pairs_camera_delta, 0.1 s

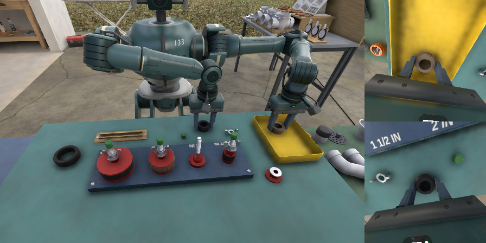R 80 11 687, -1 77 64, -100 5 -7, 46. L 350 17 675, -1 76 65, -99 6 -8, 49. Base. Camera 473, 1 -76 -65

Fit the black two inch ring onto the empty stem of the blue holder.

R: position x=+0 y=+0 z=+0 grip=-4 | L: position x=+0 y=+0 z=+0 grip=+10 | base forward=+0 left=+0 turn_left=+0.0
